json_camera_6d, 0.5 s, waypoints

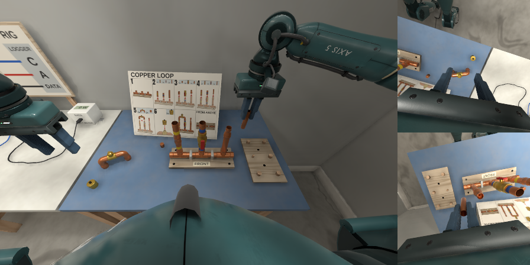R 151 -55 413, -2 71 71, -100 2 -5, 14. L -339 39 324, -1 69 72, -100 4 -5, 52. Base. Head -4 46. Camera 501, 0 -69 -72
{"right": {"position": [0.151, -0.055, 0.413], "rotation": [0.053, 0.705, -0.707, -0.998, 0.021, -0.054], "gripper": 0.014}, "left": {"position": [-0.339, 0.039, 0.324], "rotation": [0.070, 0.722, -0.688, -0.998, 0.044, -0.054], "gripper": 0.052}, "base": [0.000, 0.000, 0.000], "head": [-0.069, 0.803]}

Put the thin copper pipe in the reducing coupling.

{"right": {"position": [0.108, -0.083, 0.387], "rotation": [0.044, 0.710, -0.703, -0.999, 0.019, -0.043], "gripper": 0.000}, "left": {"position": [-0.339, 0.039, 0.324], "rotation": [0.069, 0.722, -0.688, -0.998, 0.045, -0.054], "gripper": 0.052}, "base": [0.000, 0.000, 0.000], "head": [-0.070, 0.803]}
